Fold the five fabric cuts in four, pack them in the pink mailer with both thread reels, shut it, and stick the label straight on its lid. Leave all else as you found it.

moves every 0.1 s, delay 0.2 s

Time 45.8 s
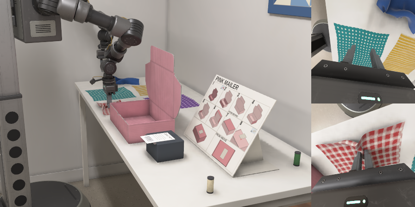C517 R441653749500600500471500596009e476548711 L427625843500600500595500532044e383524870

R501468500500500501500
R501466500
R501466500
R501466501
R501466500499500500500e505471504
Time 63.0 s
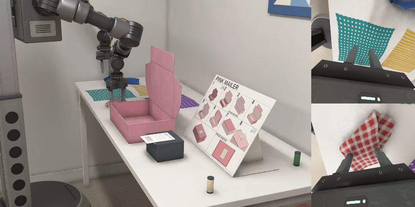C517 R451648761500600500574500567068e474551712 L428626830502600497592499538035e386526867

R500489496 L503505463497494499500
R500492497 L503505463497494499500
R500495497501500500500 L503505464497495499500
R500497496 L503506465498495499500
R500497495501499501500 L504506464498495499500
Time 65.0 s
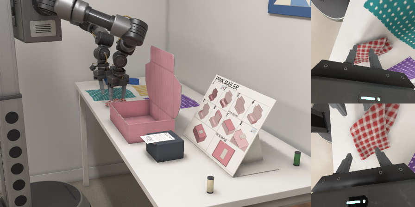C517 R452642746490599512574500567068e479547686 L436640765511599487575500566035e406548826

R500500497501500501500 L500502495
L500501498
L500500499
hold
hold
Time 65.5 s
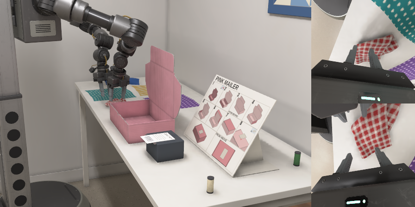C517 R452642745488598513574500567068e479547684 L436642762511598487575500567035e406550824

R500502500500500500495 L501502499500499500500
R501505500500499500500 L502505498500498500500
R502510500500498500500 L502510497500498500500
R502513500500497500500 L503514496500497500500
R502515500 L503516496500497500500
R502515500500498500500 L504516495500497499500
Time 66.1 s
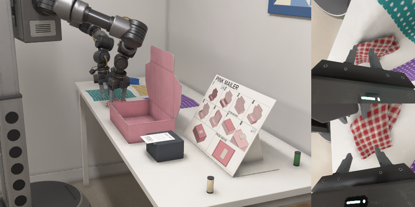C517 R453645745488598513572500569068e479549684 L437645761512598487573500569035e406552821

R502516500500497499500e498506504 L503516495500497499500
R502515500500497499495 L503515495500497500500
R502512499500498500500 L503512497
R501508500500499500495 L502508497500499500500
hold
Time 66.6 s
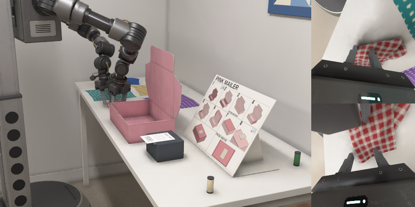C517 R454653745487598512569500572053e477552686 L439653759512598488569500572035e405557817

R500501500500500500495
hold
R500500500500500500495 L500501500
hold
R500500500500500500495
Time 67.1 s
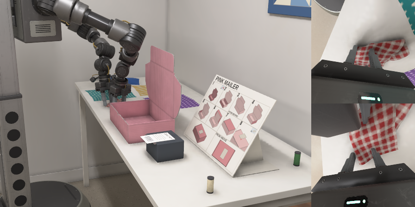C517 R454654745488599512569500572043e477553686 L439654759513598488569500572035e405558816

hold
R500500500500500500497 L500501500
R500501501
R500503501 L500502500
R499503501
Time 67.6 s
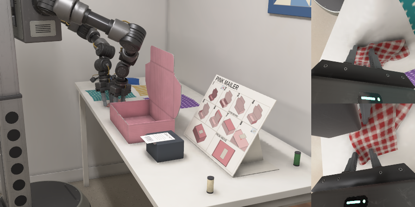C517 R454654745487599512569500572035e477553686 L439654759513598488569500572035e404558816

R499502500
R499502500 L500501500
L500502500
hold
hold
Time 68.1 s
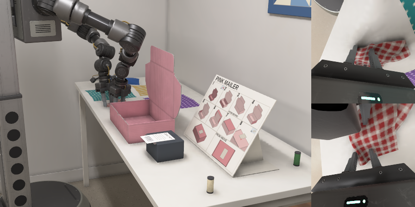C517 R454655745488599512569500572035e477553686 L439655758513598488569500572035e404558815

R500503500 L500502500
L500502500500499500500
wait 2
R500502500500500501495 L500502500500500501495
hold
R500502499500500500495 L500503500
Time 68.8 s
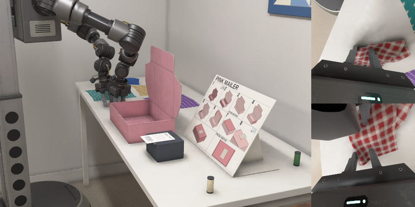C517 R454655745488599512569499572035e477553686 L439655758513598488568499573035e404558815

R499503499500500500495 L500503500499500500495
R499502499499500500495 L500502500
R500502499499500501495 L500502500500500500495
R500503499499499501495
R500503499500500500495 L500503500500500501495
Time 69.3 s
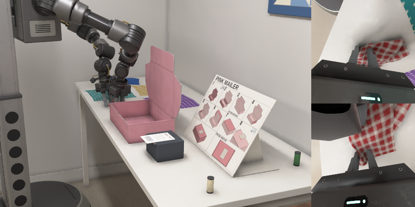C517 R454655745488599512569499572020e477554686 L439655759513598489568499573021e404559815

R500503499500500500495
R500502499500500501495 L499502500499500501495
R500502499499500501496
R500503499499500500497 L500503500500500500497
hold
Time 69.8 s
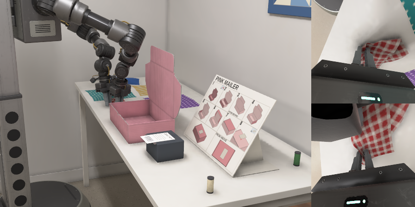C517 R454655745488598513569499572009e477554686 L439655758513598488568500573012e404558815

R500502499500500500497 L499502500500500500497
hold
L500503501500500501497
R500503499
hold
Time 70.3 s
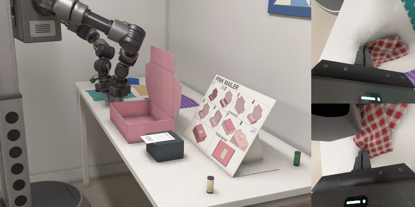C517 R453655745488598512569499573002e477554686 L439655758513598489568499573003e404559815

hold
L500502501500500500500
L500503501500500500504
hold
R501502499
hold
